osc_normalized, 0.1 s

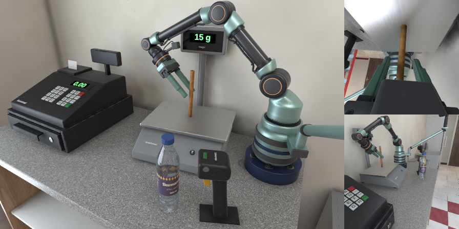R 311 -114 205, -69 25 -68, -34 -94 0, 45. Camera 182 692 530, 20 -87 -46, -97 -23 0

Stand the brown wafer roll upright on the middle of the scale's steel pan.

[0.048, -0.019, 0.074, -0.017, -0.053, -0.001, -0.13]
